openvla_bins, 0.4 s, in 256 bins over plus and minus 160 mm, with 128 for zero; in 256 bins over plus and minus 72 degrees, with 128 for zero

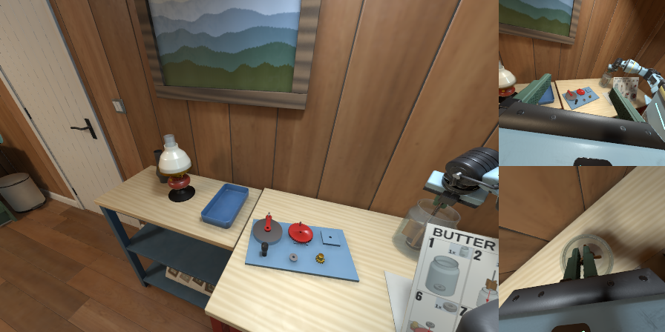R 603 117 587, 38 56 74, 66 39 -64, 7. L -281 -16 188, 73 -22 65, 68 35 -64, 110. Base. Camera 1446, 0 -86 -51

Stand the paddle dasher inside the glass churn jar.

128 136 133 128 128 128 0 128 128 128 128 128 128 255 128 128 128
